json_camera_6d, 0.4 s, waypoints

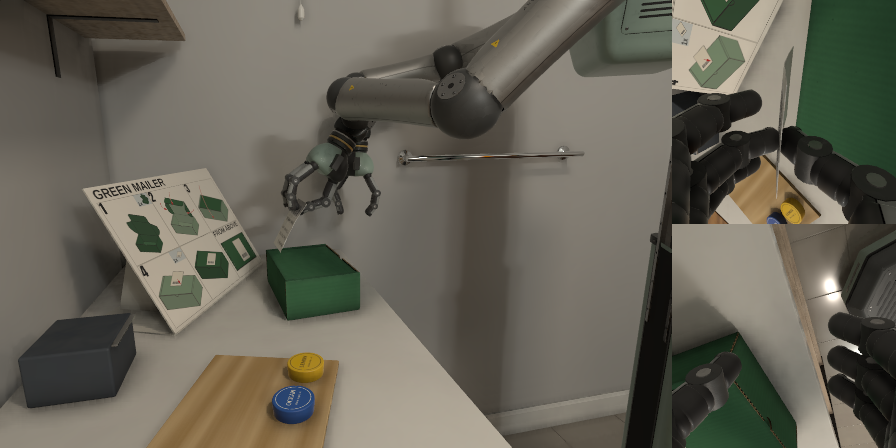R 49 -40 1087, -2 99 11, 100 2 0, 56, tips 0 -38 145, 23 36 146, 0 36 146, -23 37 146. L -75 -36 879, -53 85 -1, 78 50 38, 0, tips 0 5 143, 23 -23 147, 0 -9 143, -23 -23 147. Base. Camera 355, -2 -98 -22
{"right": {"position": [0.049, -0.040, 1.087], "rotation": [0.003, -0.110, 0.994, 1.000, 0.024, 0.000], "gripper": 0.056, "thumb": [0.000, -0.038, 0.145], "index": [0.023, 0.036, 0.146], "middle": [0.000, 0.036, 0.146], "ring": [-0.023, 0.037, 0.146]}, "left": {"position": [-0.075, -0.036, 0.879], "rotation": [-0.328, -0.194, 0.925, 0.780, 0.496, 0.381], "gripper": 0.000, "thumb": [0.000, 0.005, 0.143], "index": [0.023, -0.023, 0.147], "middle": [0.000, -0.009, 0.143], "ring": [-0.023, -0.023, 0.147]}, "base": [0.000, 0.000, 0.000]}

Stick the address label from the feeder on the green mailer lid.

{"right": {"position": [0.049, -0.040, 1.087], "rotation": [0.003, -0.111, 0.994, 1.000, 0.025, 0.000], "gripper": 0.056, "thumb": [0.000, -0.038, 0.145], "index": [0.023, 0.036, 0.147], "middle": [0.000, 0.036, 0.147], "ring": [-0.023, 0.037, 0.146]}, "left": {"position": [-0.058, -0.006, 0.891], "rotation": [-0.336, -0.193, 0.922, 0.778, 0.495, 0.387], "gripper": 0.000, "thumb": [0.000, 0.001, 0.140], "index": [0.023, -0.022, 0.147], "middle": [0.000, -0.004, 0.141], "ring": [-0.023, -0.023, 0.147]}, "base": [0.000, 0.000, 0.000]}
